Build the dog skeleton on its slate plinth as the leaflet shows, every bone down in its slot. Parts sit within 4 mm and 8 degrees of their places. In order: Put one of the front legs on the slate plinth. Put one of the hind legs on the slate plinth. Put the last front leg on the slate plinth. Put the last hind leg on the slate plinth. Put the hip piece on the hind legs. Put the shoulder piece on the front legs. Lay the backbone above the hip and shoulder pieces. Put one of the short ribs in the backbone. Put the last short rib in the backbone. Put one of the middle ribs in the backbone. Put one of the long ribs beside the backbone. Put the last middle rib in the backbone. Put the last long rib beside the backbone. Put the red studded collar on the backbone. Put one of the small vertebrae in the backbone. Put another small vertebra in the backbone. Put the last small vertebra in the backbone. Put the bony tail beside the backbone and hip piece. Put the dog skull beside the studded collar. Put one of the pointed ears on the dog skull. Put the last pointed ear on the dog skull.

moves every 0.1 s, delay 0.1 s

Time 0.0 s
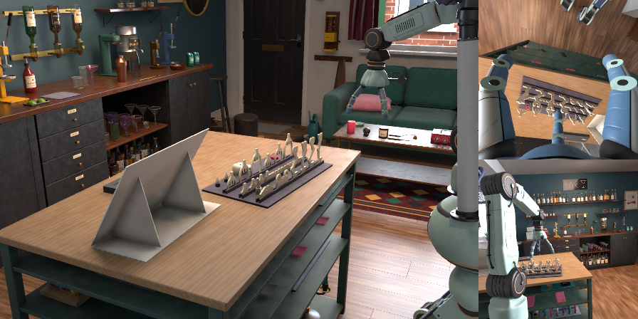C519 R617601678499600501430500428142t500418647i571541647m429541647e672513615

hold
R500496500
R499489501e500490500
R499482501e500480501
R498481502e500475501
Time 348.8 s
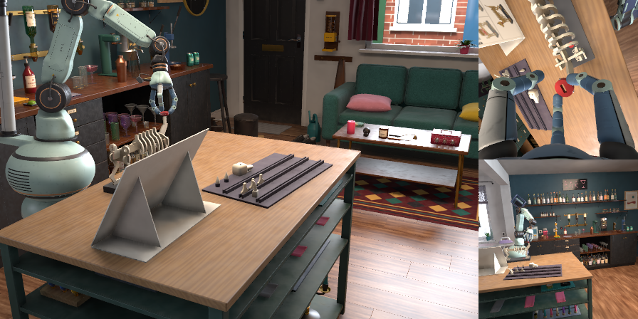C519 R425611727508592461501539592042t500466646i519512646m473515648e346510745

R500506500
R499504500
R500502500
hold
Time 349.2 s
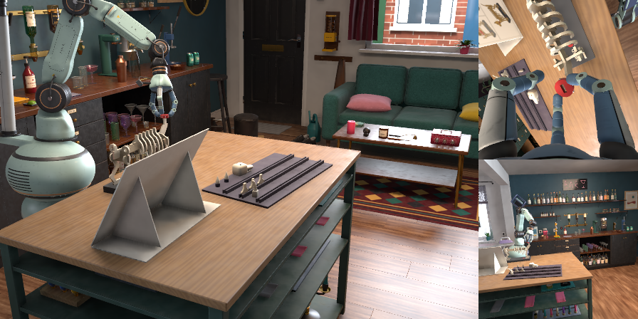C519 R425613727508592461501539592042t500466646i519512646m473515648e346510746

hold
hold
R500503500
R500506500
R500509500
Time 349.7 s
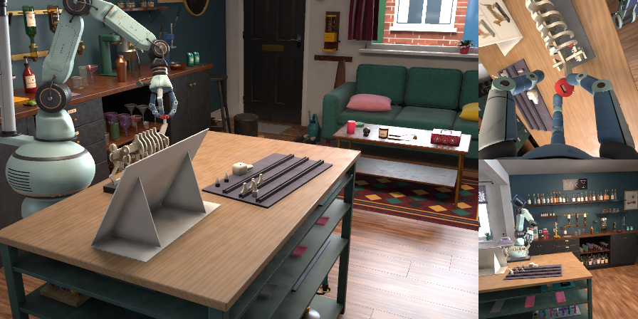C519 R425615727508592461501539592042t500466646i519512646m473515648e347511746

R499511500
R499511500
R500510500
R500507500
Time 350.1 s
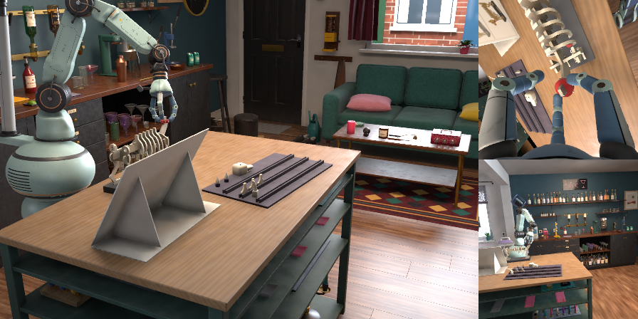C519 R425619727508592461501539592042t500466646i519512646m473515648e349511746

hold
R500501500
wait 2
Ri506503499m498501500
Ri505503499m496502500
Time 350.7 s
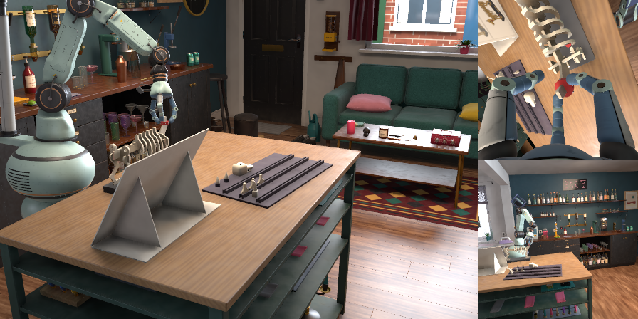C519 R425620727508592461501539592042t500466646i519512646m473515648e350512746

Rm495503500
Ri507504500m497502500
Ri506503501m500501499
Rm502500499
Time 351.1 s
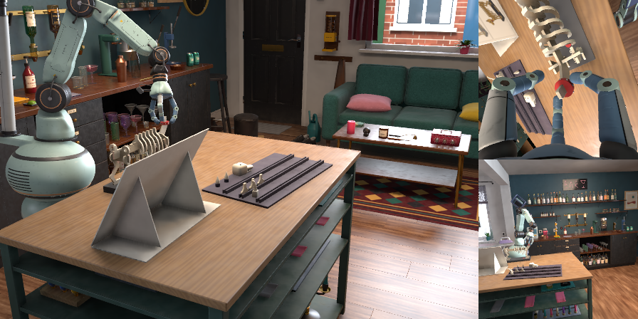C519 R425620727508592461501539592051t500466646i527517645m469517648e350512746

Ri502500501m502500499
Rm501500499
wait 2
R500495500
R500489500
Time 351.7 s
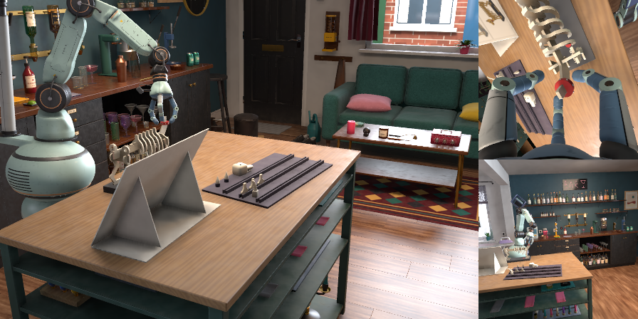C519 R425620727508592461501539592051t500466646i529517646m471517647e350511746

R500487500
R500488500
R500493500
hold
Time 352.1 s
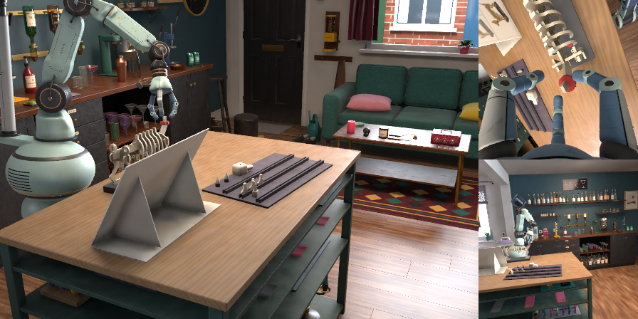C519 R425615727508592461501539592051t500466646i529517646m471517647e347510746

hold
R501496499t500505500i495497500m505497500
R504492497500499500500t500512500i490494500m511494500
R510489490499497500500i490494500
R518489483498494500500t500501499i498499499m503499499
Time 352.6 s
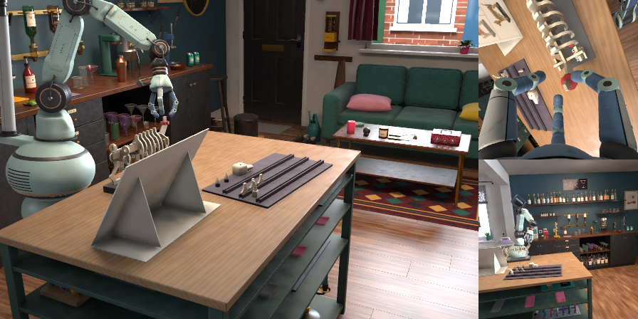C519 R426612726509592461500540592038t500474647i524514647m477513647e347510745

R527493474498491500500t500507498i491495497m510494496
R533497468498489500500t500502499i497498499m504498498
R536499464498488500500t500510498i489494496m511493496
R538500463497487499500t500512495i485491492m515491492
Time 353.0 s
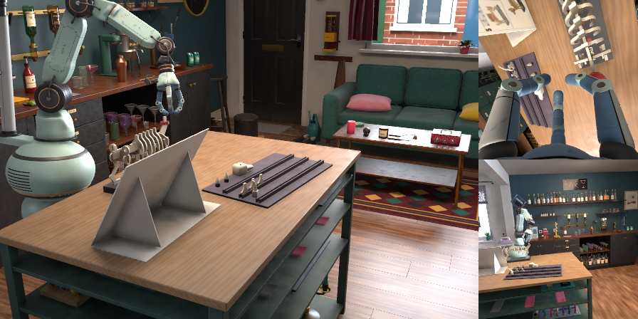C519 R438610714514590460487542590023t500479645i517510645m485509644e354513741

R538500463497487499500t500500501i501501502m497501502
R537500464497487499500t500499501i500500502m499500502
R537500464497487499500t500493504i509506506m490506506
R537501463497487499500
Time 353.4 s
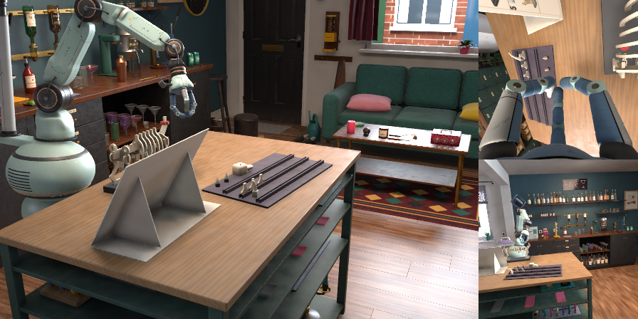C519 R452609700521589460472545585013t500484644i512507644m488506644e362517737

R538501463497487499500
R538501463497487499500
R538500463497487499500i501500500
R538500463497487499500
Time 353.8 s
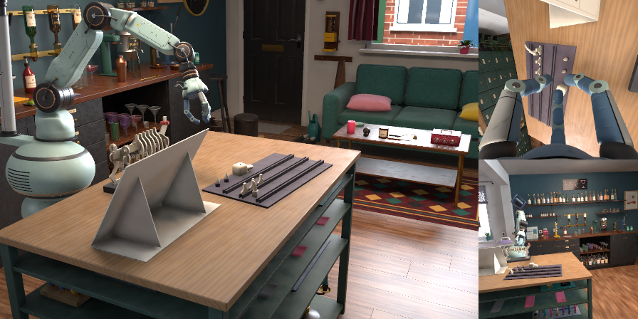C519 R471609682529587461455549575023t500480646i517510647m483510646e375526727

R538500463497487498500
R538501463498487498500
R538501463498487499500
R538501463497487499500
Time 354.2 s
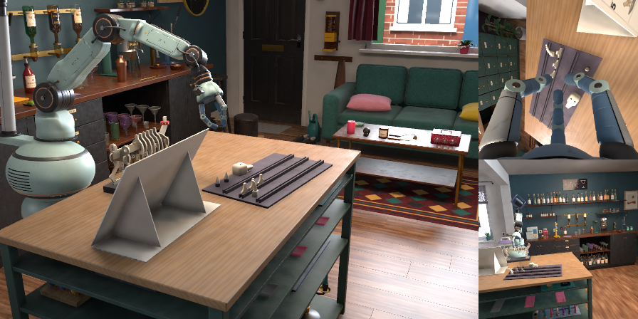C519 R487609665537586464442551563023t500480646i517510647m483510647e386538716

R536504465497488499500
R533509469497489499500
R525520477498492499500
R516532485499494498500
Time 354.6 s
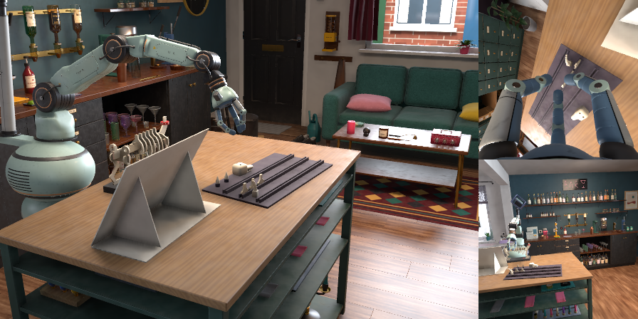C519 R502612651543584468433554551023t500480646i517510647m483510647e396558705

R508542493
R503548498
R501553500
R500551500
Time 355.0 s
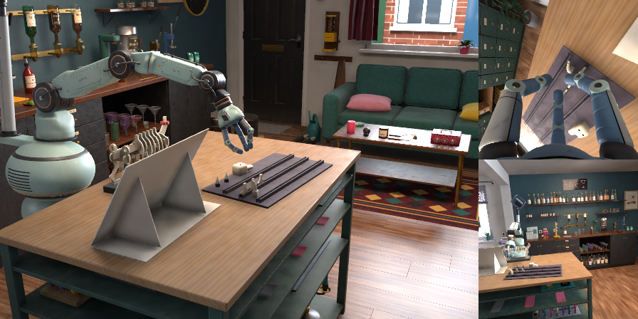C519 R505630648545584469431555548023t500480646i517510647m483510647e399566703

R500545500
R500536500
R500525501
R499515501
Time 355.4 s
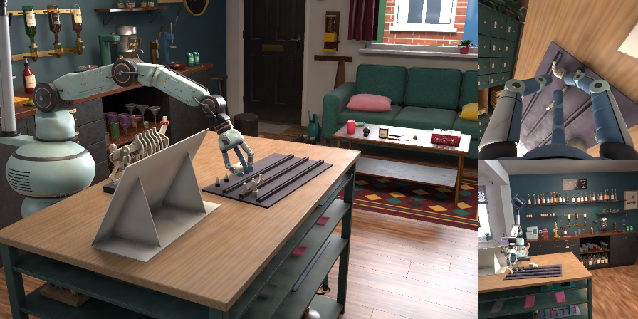C519 R505649648545584469432555548023t500480646i517510647m483510647e401572702

R499507500
hold
hold
hold
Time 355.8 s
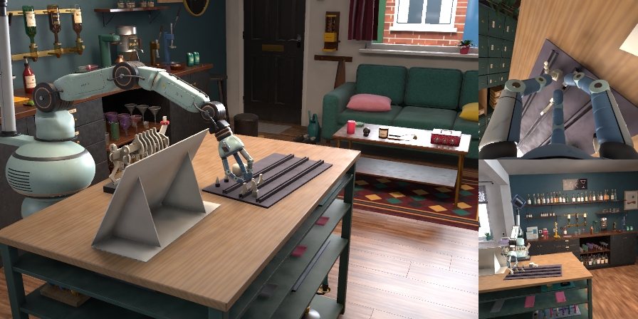C519 R505651648545584469432555548023t500480646i517510647m483510647e401573702

Rt500506501i501501500m499501500
hold
Rt500507501
Rt500506499
hold
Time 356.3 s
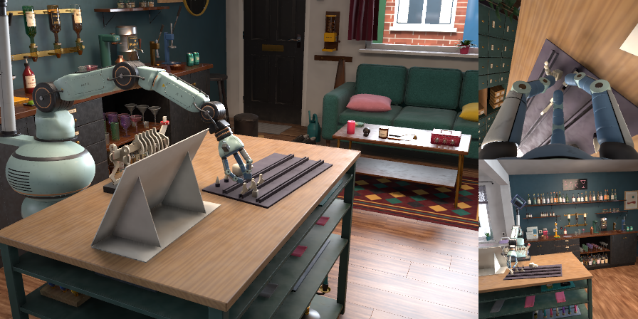C519 R505651648545584469432555548020t500488647i518511647m482510647e401573702

hold
Rt500501500
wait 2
R501503499
R501506498
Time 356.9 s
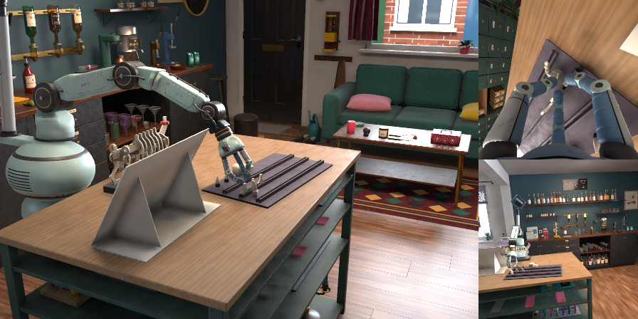C519 R505651648545584469432555548018t500490647i518511647m482511647e401573702

R501510498
R500513499
R500511500
R500506500
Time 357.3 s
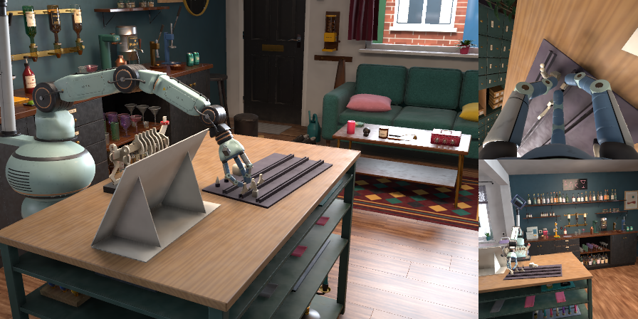C519 R505655648545584469432555548018t500490647i518511647m482511647e401576701

hold
hold
hold
Ri495497501m505497501
hold
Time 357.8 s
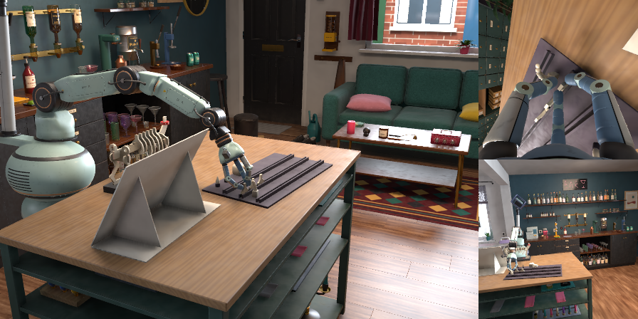C519 R505657648545584469432555548017t500490647i518510647m483510647e402577701

Ri495497500m505497500
Ri496498499
Ri497498499m502498499
Ri496497498m504498498
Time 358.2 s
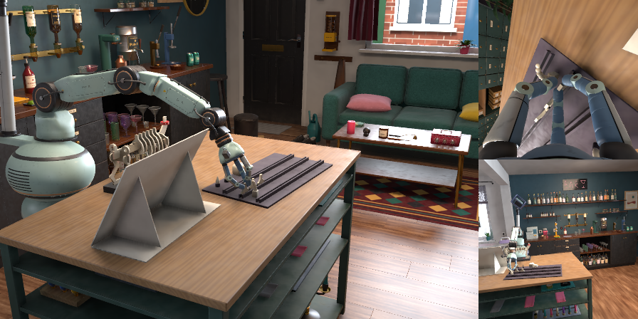C519 R505657648545584469432555548011t500490647i513508647m486508647e402577701

Ri495497498m506497498
Ri494497497m507498497
Ri493498497m508498497
Ri492499497m509499497
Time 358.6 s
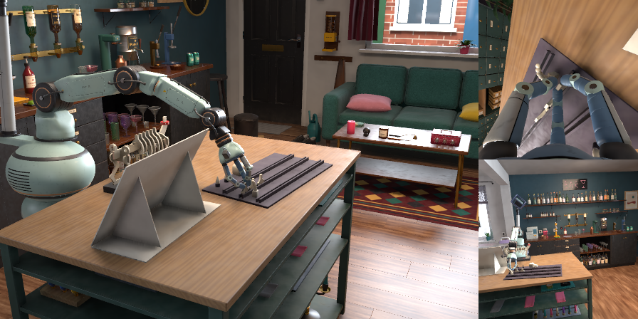C519 R505657648545584469432555548009t500490647i513506647m488506647e402577701

Ri491500497m509500497
hold
hold
R500496500
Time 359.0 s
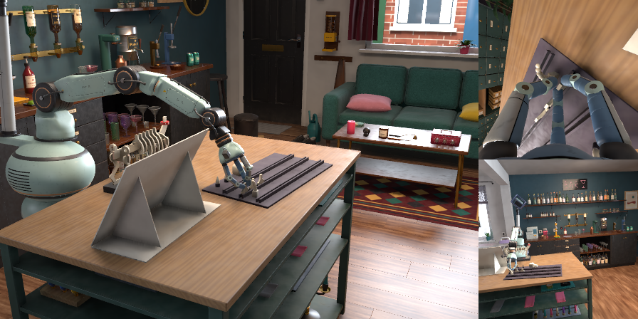C519 R505657648545584469432555548009t500490647i513507647m488506647e402577701

R500491500
R500483500
R500476500
R500468500
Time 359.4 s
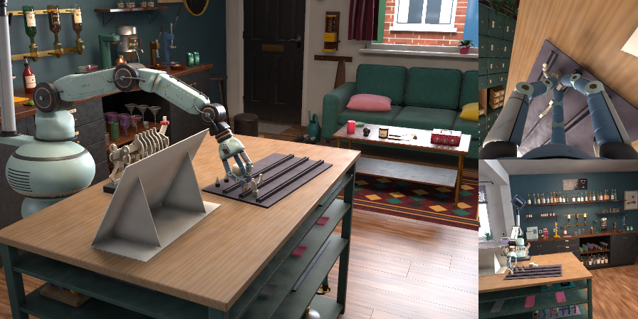C519 R505650648545583469432555548009t500490647i513507647m488506647e401573702

R499462500
R497458501500501501500
R494456502500502501500
R486464505500506500500
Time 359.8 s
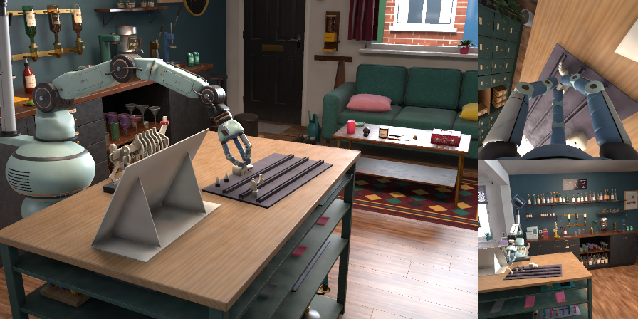C519 R504632648545584468432555549009t500490647i513507647m488506647e398564703

R475476509500510500500
R465487513500514500500
R458495515500517500500
R454500516500519501500
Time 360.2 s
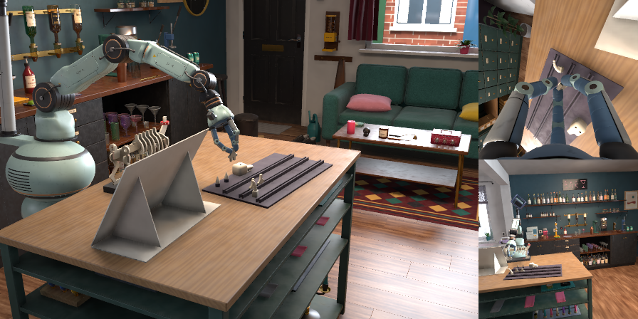C519 R492626652540583462441555559009t500490647i513507647m488506647e393550708

R454501517500519501500
R454501516500519501500
R454501516500520501500
R454500516500520501500
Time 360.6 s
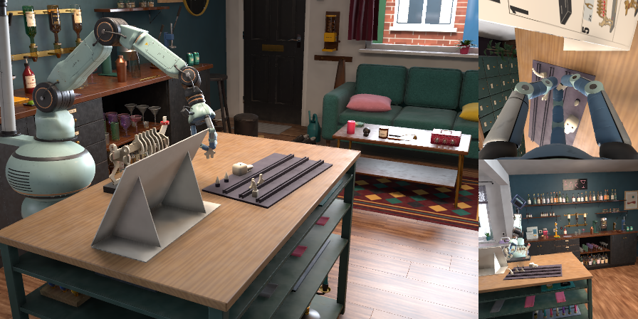C519 R469626660526583451463555575009t500490647i513507647m488506647e382533719

R455499516500519501500
R454497517500520501500
R454494516500520500500
R454492516500519500500
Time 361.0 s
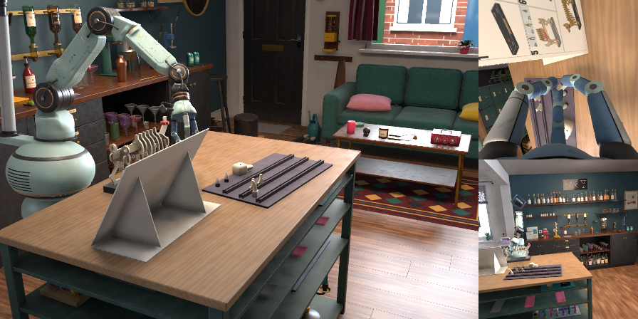C519 R449624667512583446486555582009t500490647i513507647m488506647e373525725

R455490516500519501500
R454488516501520501500
R455487515501520501500
R455486515500519501500
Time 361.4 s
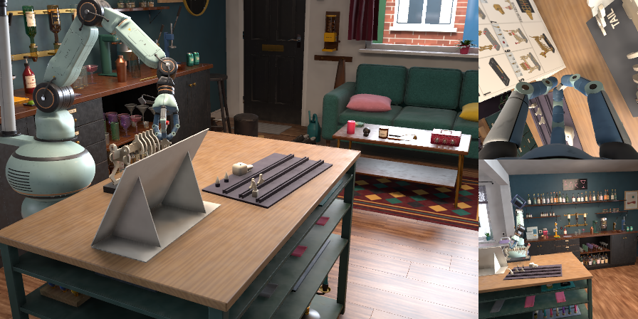C519 R429620673497584445509555583009t500490647i513507647m488506647e363517730

R455486516500519501500
R456487515501519501500
R459489514501518501500
R467496511500515501500
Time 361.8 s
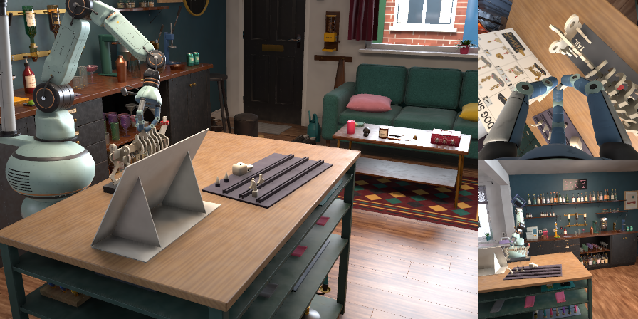C519 R409614680483584449531554578009t500490647i513507647m488506647e353512734

R476503508500511501500
R488507504501506501500
R495508502
R499506501
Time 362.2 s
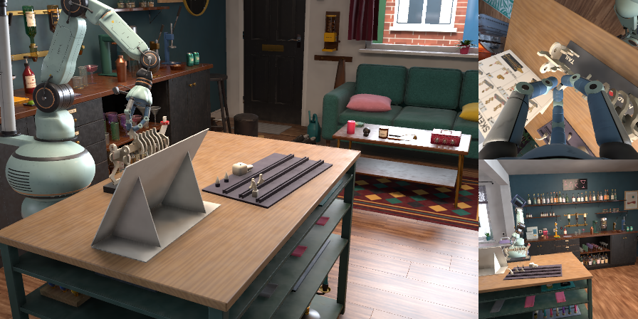C519 R402616682477584451539554575009t500490647i513507647m488506647e351511735

hold
hold
hold
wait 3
R501503500498500501500
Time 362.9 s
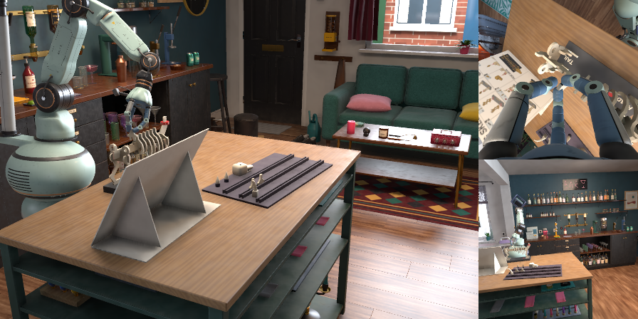C519 R402617683477584451539554575009t500490647i513507647m488506647e352511734

R501505500496500502500
R501507500497500502500
R501508500
R500508500
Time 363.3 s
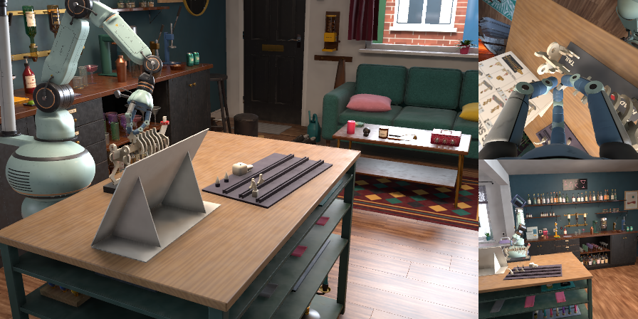C519 R403620683475582448537558573009t500490647i513507647m488506647e355513734

R500509500
R500510500
R500510500
R500508500
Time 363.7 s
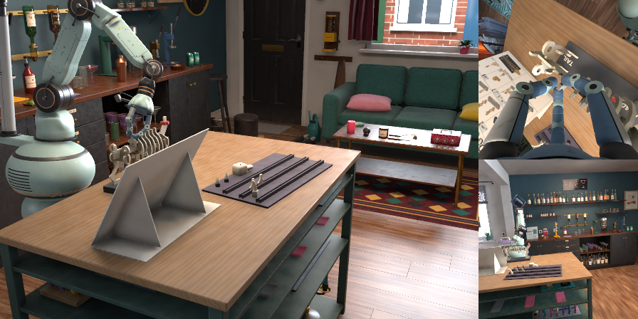C519 R403623683475582448537558573009t500490647i513507647m488506647e357514734

R500505500
hold
hold
Ri505503500m495503500
hold
